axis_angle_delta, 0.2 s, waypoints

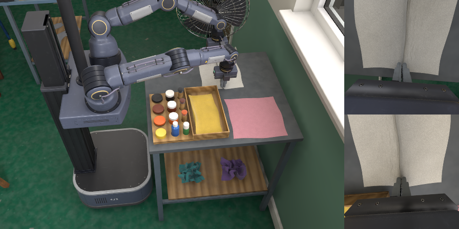R 653 18 14, 0 8 -100, 100 -1 0, 2. L 657 236 14, 1 -8 -100, -100 1 -1, 2. Base. Camera 274 -1202 1238, 6 65 -76, 99 -10 -1

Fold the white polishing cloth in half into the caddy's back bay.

right position: 0.1 0.0 0.8; gripper: 0.4
left position: -0.1 0.1 0.6; rotation: -0.46 0.88 -0.10 0.2; gripper: 0.4
base: 0.0 0.0 0.0
